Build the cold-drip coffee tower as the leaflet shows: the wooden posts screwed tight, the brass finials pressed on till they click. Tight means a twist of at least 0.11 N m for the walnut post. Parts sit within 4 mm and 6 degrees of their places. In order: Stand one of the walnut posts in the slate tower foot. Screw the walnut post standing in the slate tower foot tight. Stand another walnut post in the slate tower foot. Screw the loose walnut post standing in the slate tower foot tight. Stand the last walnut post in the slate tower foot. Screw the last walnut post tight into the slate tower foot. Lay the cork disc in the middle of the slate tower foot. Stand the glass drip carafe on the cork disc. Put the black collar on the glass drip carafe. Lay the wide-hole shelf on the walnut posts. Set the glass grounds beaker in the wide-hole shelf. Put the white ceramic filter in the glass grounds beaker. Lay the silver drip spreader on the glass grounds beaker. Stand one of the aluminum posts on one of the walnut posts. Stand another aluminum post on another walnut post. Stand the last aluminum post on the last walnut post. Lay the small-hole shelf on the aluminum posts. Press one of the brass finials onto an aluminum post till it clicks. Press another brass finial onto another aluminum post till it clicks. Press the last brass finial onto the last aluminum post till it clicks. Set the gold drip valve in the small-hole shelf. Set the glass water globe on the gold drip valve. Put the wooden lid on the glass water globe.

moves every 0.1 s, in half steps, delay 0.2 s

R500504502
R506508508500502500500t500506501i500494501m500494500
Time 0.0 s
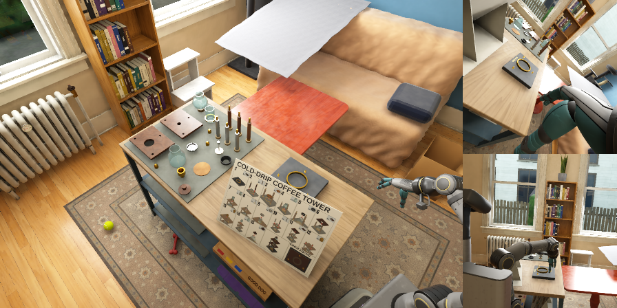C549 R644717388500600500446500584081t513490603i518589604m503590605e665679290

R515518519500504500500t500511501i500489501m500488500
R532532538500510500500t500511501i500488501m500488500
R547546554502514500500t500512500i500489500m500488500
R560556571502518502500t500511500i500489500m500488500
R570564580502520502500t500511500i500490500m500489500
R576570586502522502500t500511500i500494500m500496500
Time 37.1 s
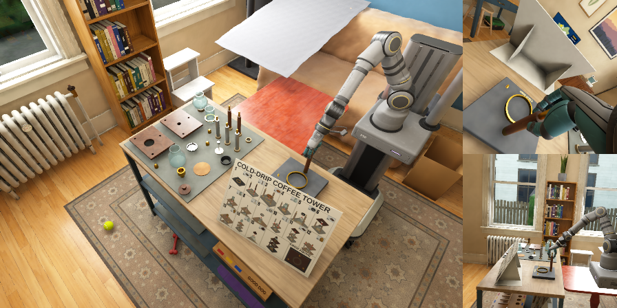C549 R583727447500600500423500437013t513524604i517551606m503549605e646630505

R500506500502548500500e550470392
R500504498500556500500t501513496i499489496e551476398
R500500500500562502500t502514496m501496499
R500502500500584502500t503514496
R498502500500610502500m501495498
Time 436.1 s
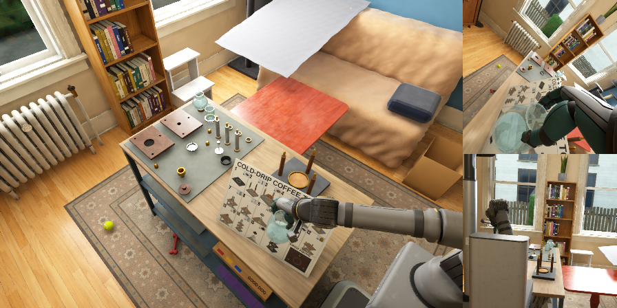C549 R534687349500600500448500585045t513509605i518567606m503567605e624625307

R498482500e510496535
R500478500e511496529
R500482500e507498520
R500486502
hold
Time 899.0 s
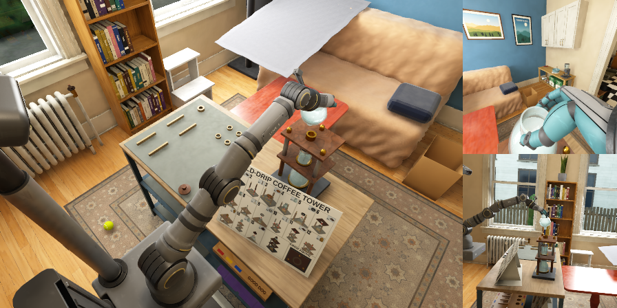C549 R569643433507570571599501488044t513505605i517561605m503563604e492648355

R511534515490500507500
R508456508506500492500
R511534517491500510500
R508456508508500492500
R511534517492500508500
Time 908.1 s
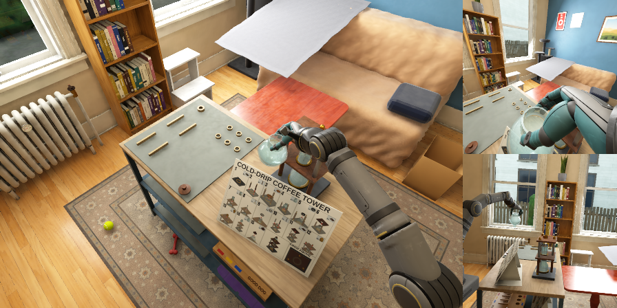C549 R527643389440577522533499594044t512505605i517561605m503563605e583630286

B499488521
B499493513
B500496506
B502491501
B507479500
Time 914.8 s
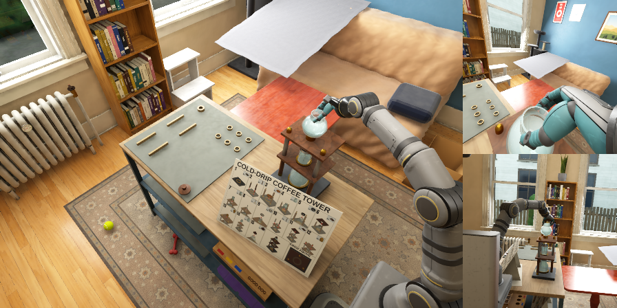C549 R573659437450584520538500593044t513505605i517561605m504563605e611629327

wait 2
Rt500508500i500494499m500498499
Rt501500500i500499500m500499500
Rt500499500i500501500m500501500
Rt500499500i500502500m500502500
Rt500499500i500502500m500503500
Rt500498500i500503500m500503500
Rt500493500i500513500m500512500
Rt500491500i500515500m500513500
Rt500494500
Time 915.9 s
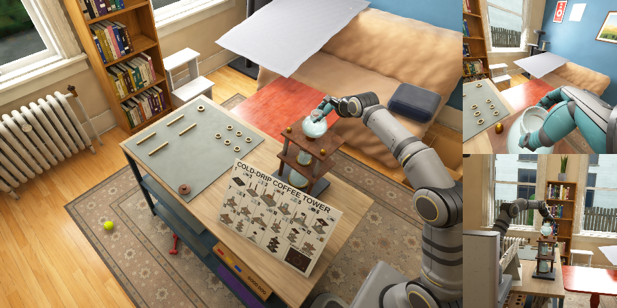C549 R573659437450584520538501593051t513502605i518565605m504567605e611629327

Rt500499500i500506500
Rt500504500
Rt500504500i500501500
Rt500503500
hold
R504496500
R510486497
R518472493
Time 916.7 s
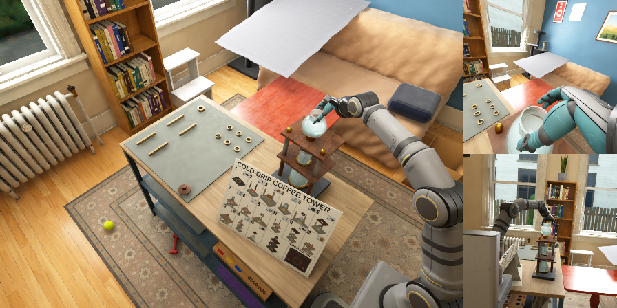C549 R573659437450584520538501593068t513499605i518579606m504579605e611629327

R525460489
R523446475500496500500
R514430459500490498500
R499422436498484496500
R480418417498476492500
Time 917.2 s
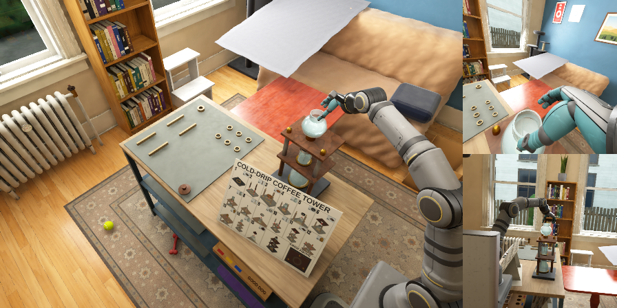C549 R577652434450584519537500593068t513499605i518579606m504579605e613628324

R463424404496472492500
R451430397497470490500
R441440393497470490500
R435448393499470490500
R434454390499470490500
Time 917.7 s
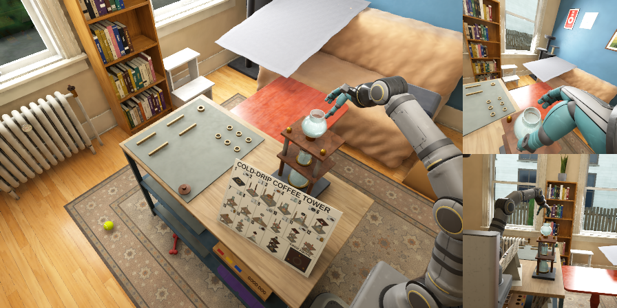C549 R572636417452587510521500598068t513499605i518579606m504579605e615623315

R432458390498470492500
R435462395498472492500
R441466405498476492500
R452474423498482494500
R465482446498486496500
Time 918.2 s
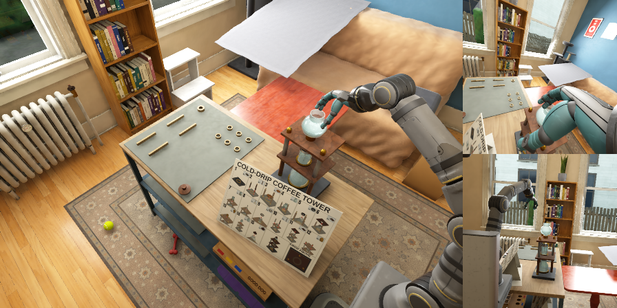C549 R559627395456590501501500600068t513499605i518579606m504579605e616621306

R478490467
hold
R494500494500498500500
hold
R500504500
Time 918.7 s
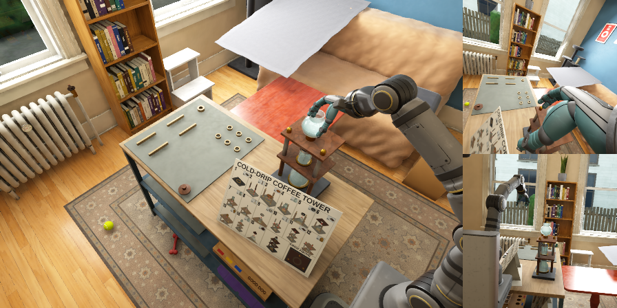C549 R553623386459591497494500600068t513499605i518579606m504579605e616621304

hold
hold
B500501500
B499509500
B497523499
B494539499
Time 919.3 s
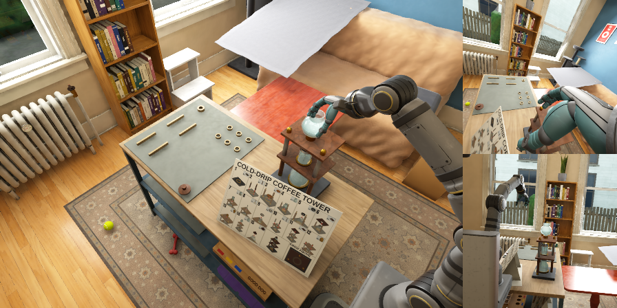C549 R553623385458591497494500600068t513499605i518579606m504579605e615621303

B492551499
B492557499
B492557498
B493551498
B494539499
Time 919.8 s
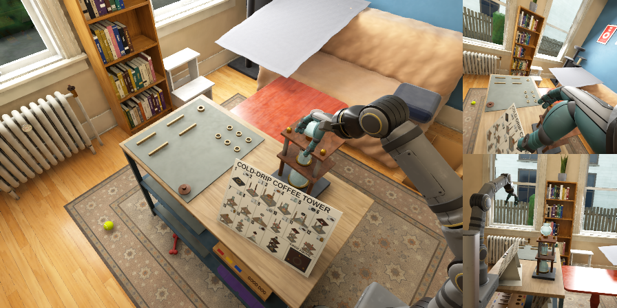C549 R539623365459591497494500600068t513499605i518579606m504579605e601620284

B497523500
B499509498
B500505493
B500508486
B500513478
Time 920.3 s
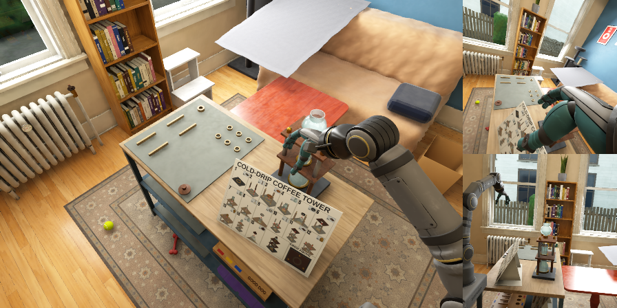C549 R534623357458591498495500600068t513499605i518579606m504579605e595621275

B501518470
B501522462
B501527455
B501531449
B501535442
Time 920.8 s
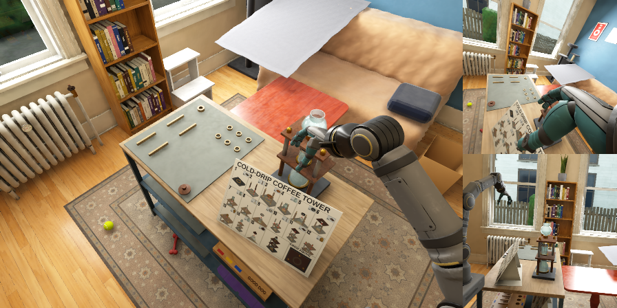C549 R538623358458591502506500600068t513499605i518579606m504579605e590621270

B502538436
B502541430
B503545425
B503547421
B504550417
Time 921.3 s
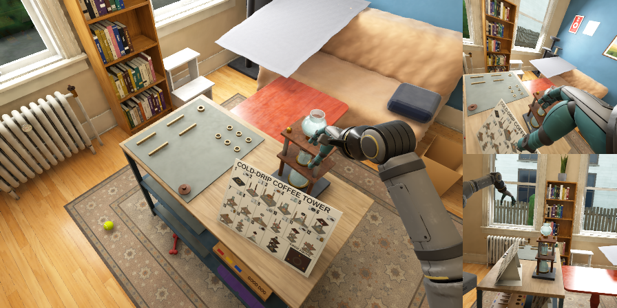C549 R549623360460591512528500596068t513499605i518579606m504579605e580621262

B504551414
B504553411
B504553410
B504554409
B504555409
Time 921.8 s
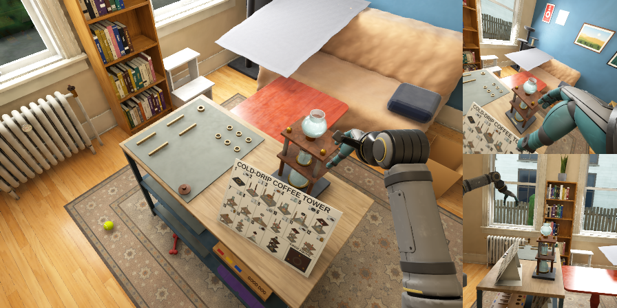C549 R563623358465591523556500583068t513499605i518579606m504579605e563621255

B504555409
B504554410
B504552412
B504550415
B503549418
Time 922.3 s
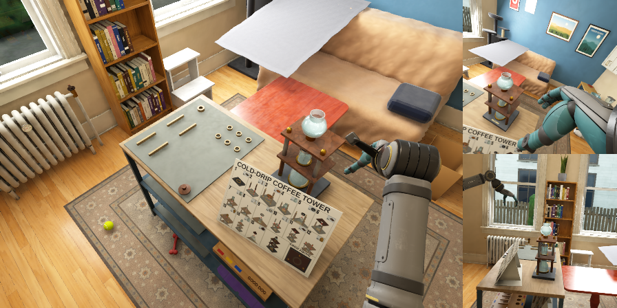C549 R575624352474591532579500562068t513499605i518579606m504579605e546621257

B502547421
B502544426
B502541431
B502538437
B502534443
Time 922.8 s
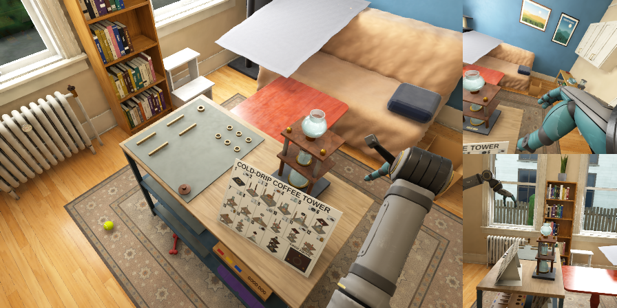C549 R585623343484591538592500539068t513499605i518579606m504579605e531621260

B502530449
B501526456
B500522464
B501517472
B501512480
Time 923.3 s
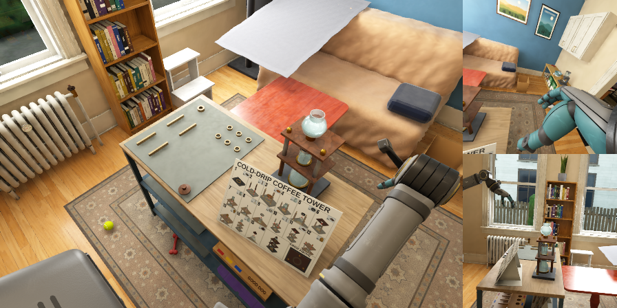C549 R590623335491591541598500522068t513499605i518579606m504579605e522621264

B502508487
B501505494
B503511493
B507525487
B511540479
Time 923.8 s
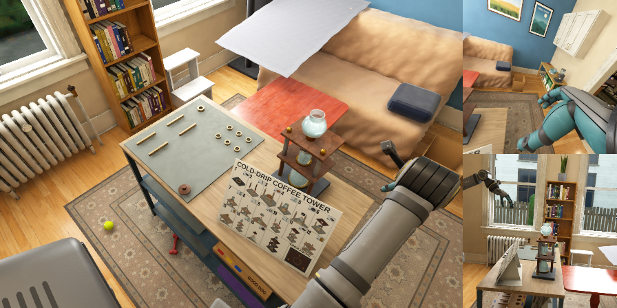C549 R591624335492591541598500518068t513499605i518579606m504579605e521622267

B513546476
B512542477
B509529484
hold
hold
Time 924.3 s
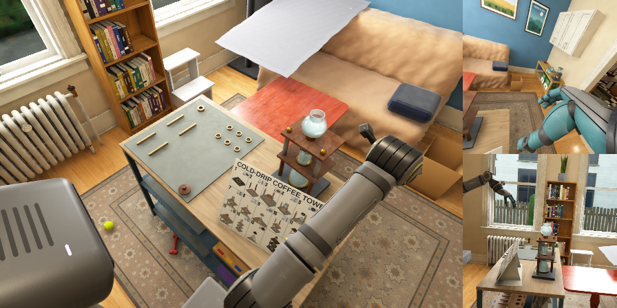C549 R584624346496591541599500511068t513499605i518579606m504579605e511622282

hold
hold
R502500508
hold
hold
